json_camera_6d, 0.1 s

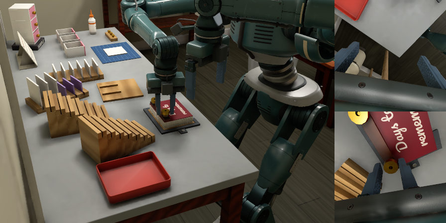R -6 -4 1198, -1 86 51, 99 -7 13, 31. L 97 -64 949, 0 87 50, 67 -37 64, 110. Base. Camera 1464, 0 -86 -51
{"right": {"position": [-0.006, -0.004, 1.198], "rotation": [-0.145, -0.508, 0.849, 0.989, -0.067, 0.129], "gripper": 0.031}, "left": {"position": [0.097, -0.064, 0.949], "rotation": [-0.741, -0.335, 0.582, 0.671, -0.369, 0.643], "gripper": 0.110}, "base": [0.000, 0.000, 0.000]}

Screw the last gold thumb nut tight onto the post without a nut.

{"right": {"position": [-0.007, -0.005, 1.198], "rotation": [-0.144, -0.508, 0.849, 0.990, -0.067, 0.128], "gripper": 0.014}, "left": {"position": [0.097, -0.064, 0.949], "rotation": [-0.741, -0.335, 0.582, 0.671, -0.368, 0.643], "gripper": 0.110}, "base": [0.000, 0.000, 0.000]}
